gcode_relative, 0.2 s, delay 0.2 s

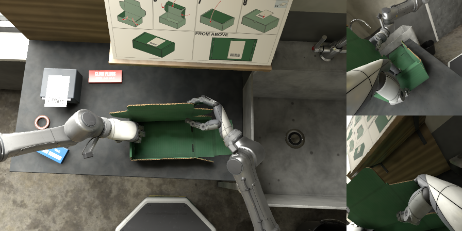R 590 -86 129, 17 94 -28, 99 -16 6, 39, tips 14 23 134, 25 78 135, 6 78 135, -11 79 131. L 514 116 24, 0 -7 -100, -3 100 -7, 3, tips 17 -42 132, 25 -61 134, 6 -61 134, -10 -61 130. Base. Camera 381 -25 1079, 20 0 -98, 1 -100 1

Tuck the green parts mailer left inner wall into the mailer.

T1 G91 G1 X2.7 Y-14.5 Z1.4 A0.0 B0.0 C0.0 S38.6
T2 G91 G1 X0.0 Y0.3 Z0.2 A0.0 B0.0 C0.0 S0.0
